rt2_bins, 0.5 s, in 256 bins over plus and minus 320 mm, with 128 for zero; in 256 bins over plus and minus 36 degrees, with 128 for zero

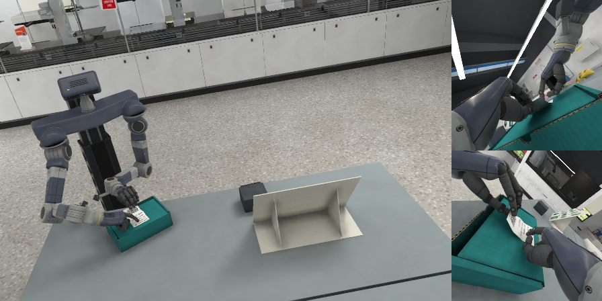R 550 -108 873, 4 22 -98, 15 96 22, 0, tips 32 78 94, 29 111 121, 6 40 64, -10 37 59, -22 37 54. L 467 -39 914, 86 10 -50, -50 -5 -87, 0, tips 15 -42 124, 21 -53 126, 4 -55 126, -12 -48 121, -27 -51 110. Base. Camera 1915 -316 1932, -76 43 -50, 55 82 -14

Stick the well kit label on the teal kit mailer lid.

0 128 128 126 128 128 128 255 128 128 128 128 128 128 128 128 128 128 128 128 128 128 128 123 128 128 128 128 128 225 127 133 128 128 124 128 128 125 128 128 124 128 128 123 128 128 128 128
